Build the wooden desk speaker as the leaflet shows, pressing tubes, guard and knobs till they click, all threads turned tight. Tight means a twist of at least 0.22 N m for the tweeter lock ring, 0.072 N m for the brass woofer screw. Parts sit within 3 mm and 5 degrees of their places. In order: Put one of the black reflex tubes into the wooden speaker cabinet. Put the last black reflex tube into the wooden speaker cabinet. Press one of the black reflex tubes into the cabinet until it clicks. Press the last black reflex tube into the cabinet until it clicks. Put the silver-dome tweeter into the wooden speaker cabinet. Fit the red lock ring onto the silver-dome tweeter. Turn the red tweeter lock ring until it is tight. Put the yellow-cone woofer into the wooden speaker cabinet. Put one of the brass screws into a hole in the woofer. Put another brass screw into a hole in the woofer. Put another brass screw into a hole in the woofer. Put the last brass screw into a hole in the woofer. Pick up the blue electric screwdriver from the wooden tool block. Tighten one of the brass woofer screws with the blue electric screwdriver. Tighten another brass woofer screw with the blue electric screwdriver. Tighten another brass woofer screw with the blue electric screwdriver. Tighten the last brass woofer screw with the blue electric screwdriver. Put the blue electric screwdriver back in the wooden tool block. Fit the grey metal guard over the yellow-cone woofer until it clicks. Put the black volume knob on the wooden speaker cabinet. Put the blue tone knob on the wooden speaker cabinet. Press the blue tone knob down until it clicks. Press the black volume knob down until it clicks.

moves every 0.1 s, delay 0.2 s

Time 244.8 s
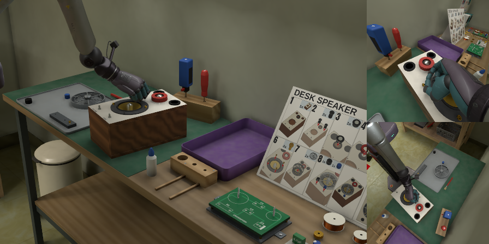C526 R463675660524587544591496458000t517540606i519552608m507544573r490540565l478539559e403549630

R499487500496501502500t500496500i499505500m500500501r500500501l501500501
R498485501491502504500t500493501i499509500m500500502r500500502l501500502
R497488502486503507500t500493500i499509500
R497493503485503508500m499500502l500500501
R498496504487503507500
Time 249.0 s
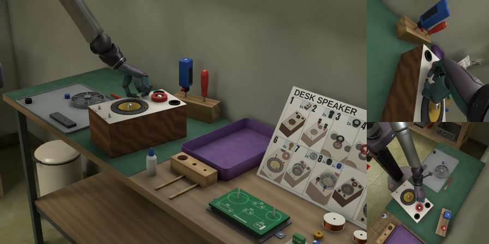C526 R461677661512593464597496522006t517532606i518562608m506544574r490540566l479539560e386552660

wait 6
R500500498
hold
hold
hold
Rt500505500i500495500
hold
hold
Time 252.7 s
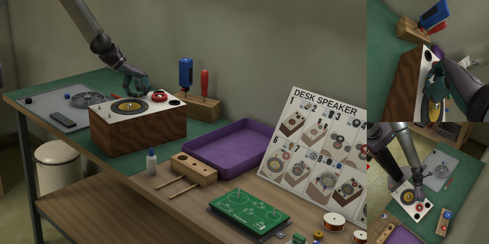C526 R461677661512593464597496522000t518536606i519555607m506543569r490541561l479540555e386552659

R499495498
R499495499
hold
R500497499
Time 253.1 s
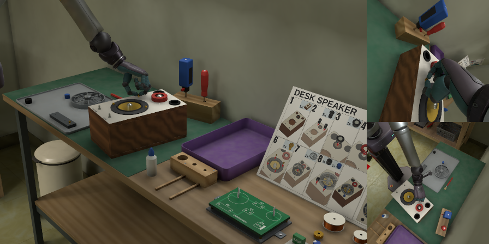C526 R461675661512593464597496522000t518536606i519555607m506543569r490541561l479540555e386551659

Rm500501499r499500499
hold
hold
Rt500503499
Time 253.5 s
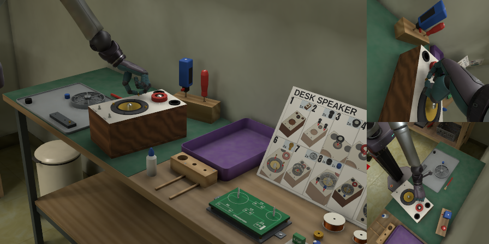C526 R461674661512593464597496522000t518536606i519555607m506544568r490541561l479540555e386550658

hold
Rm500500499r500501499l500500499
Ri500497499
hold
hold
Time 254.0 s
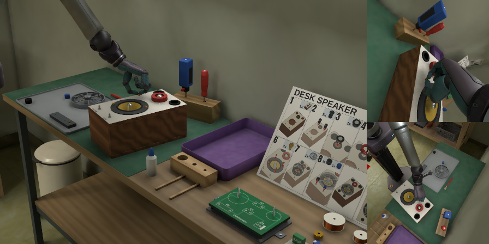C526 R461674661512593464597496522000t517536606i519555607m506544567r490541560l479540555e386550658

R499499499503500501500
R499498499506500501500
R499498498509500501500
R499498497510500502500
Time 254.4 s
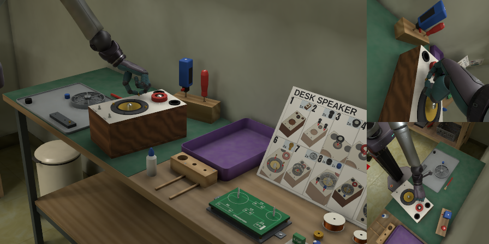C526 R461674661512593465597496522000t517536606i519555608m506544567r490542560l478540554e386550658

R499499496512500503500
R499499496513500503500
R499499496514500503500
R498500497515500503500
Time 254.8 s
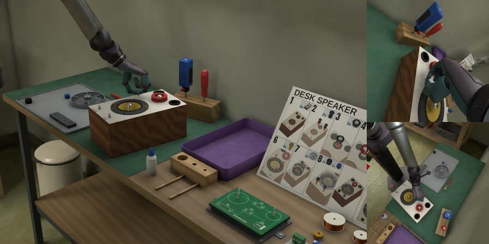C526 R461674661509596476598496522000t517536606i519555608m506544567r490542560l478540554e388547654

R498499497516500503500
R498499497517500503500
R498499497517500503500
R498499497517500503500
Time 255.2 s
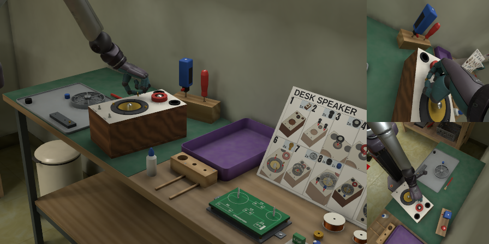C526 R460674661506599490598496521000t517536606i519555608m506544567r490542560l478540554e396544638

R498500497517500503500
R498500498517500504500
R499500498517499503500
R498501498516499503500
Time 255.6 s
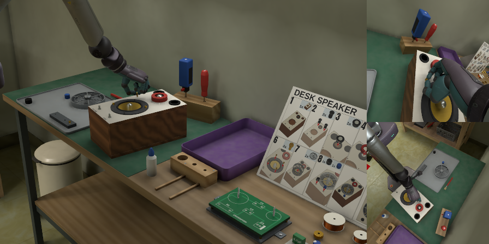C526 R460674661502599513598496520000t517536606i519554608m506544567r490542560l478540554e405546616

R498501497516500503500
R498501498515500503500
R498501498513500503500
R498501498512500502500
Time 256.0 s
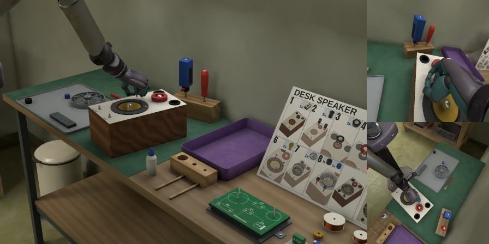C526 R459674661498595531598496519000t517536606i519554608m506544567r490542560l478540554e410554595

R498501499511500502500
R498501499509500501500
R499501499506500501500
hold
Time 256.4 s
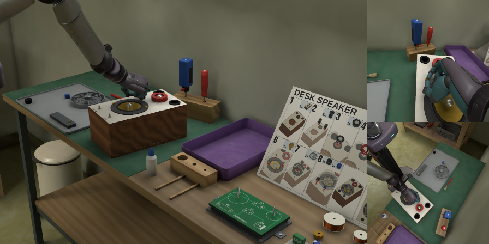C526 R459675661495589545598496519000t517536606i519554608m506544567r490542560l478540554e411563579

hold
hold
hold
hold
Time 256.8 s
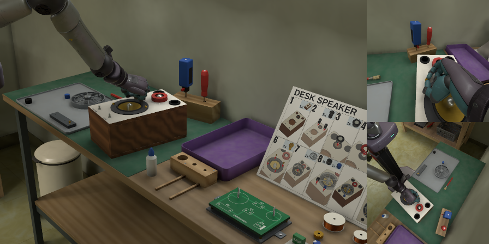C526 R459675661494586550598496518000t517536606i519554608m506544567r490542560l478540554e411568574

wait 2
R498500499
R498501498
R498502498
R498501498
R498500498
R498499498498500499500
